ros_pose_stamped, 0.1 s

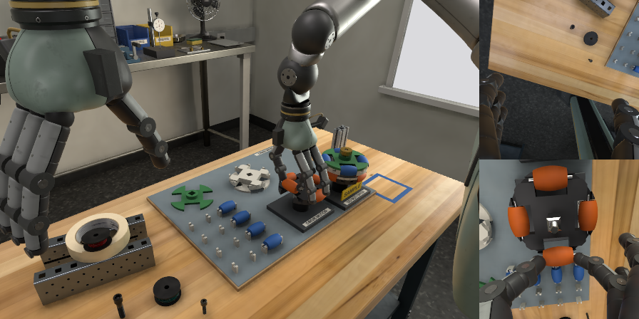R 426 -148 125, -5 2 -100, -97 26 5, 33, tips 0 -26 144, 23 77 145, 0 25 148, -23 78 145. L 430 279 338, 0 0 -100, 0 -100 0, 126, tips 0 76 145, 23 -74 147, 0 -74 147, -23 -74 147. Base. Camera 168 413 513, 51 -71 -49, -81 -58 0
right_pose: {position: {x: 0.4258, y: -0.1476, z: 0.1251}, orientation: {x: 0.610, y: -0.792, z: -0.022, w: 0.012}}
right_gripper: {position: 0.0331}
right_thumb: {thumb_x: 0.0000, thumb_y: -0.0255, thumb_z: 0.1440}
right_index: {index_x: 0.0230, index_y: 0.0775, index_z: 0.1448}
right_middle: {middle_x: 0.0000, middle_y: 0.0253, middle_z: 0.1476}
right_ring: {ring_x: -0.0230, ring_y: 0.0782, ring_z: 0.1446}
left_pose: {position: {x: 0.4298, y: 0.2791, z: 0.3377}, orientation: {x: 1.000, y: 0.000, z: -0.001, w: 0.000}}
left_gripper: {position: 0.1261}
left_thumb: {thumb_x: 0.0000, thumb_y: 0.0757, thumb_z: 0.1449}
left_index: {index_x: 0.0230, index_y: -0.0741, index_z: 0.1465}
left_middle: {middle_x: 0.0000, middle_y: -0.0741, middle_z: 0.1465}
left_ring: {ring_x: -0.0230, ring_y: -0.0741, ring_z: 0.1465}
base: {forward: 0.0000, left: 0.0000, turn_left: 0.000}

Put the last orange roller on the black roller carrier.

right_pose: {position: {x: 0.4258, y: -0.1472, z: 0.1235}, orientation: {x: 0.608, y: -0.793, z: -0.022, w: 0.011}}
right_gripper: {position: 0.0186}
right_thumb: {thumb_x: 0.0000, thumb_y: -0.0015, thumb_z: 0.1350}
right_index: {index_x: 0.0230, index_y: 0.0784, index_z: 0.1447}
right_middle: {middle_x: 0.0000, middle_y: -0.0161, middle_z: 0.1262}
right_ring: {ring_x: -0.0230, ring_y: 0.0780, ring_z: 0.1447}
left_pose: {position: {x: 0.4300, y: 0.2790, z: 0.3377}, orientation: {x: 1.000, y: 0.000, z: -0.001, w: 0.001}}
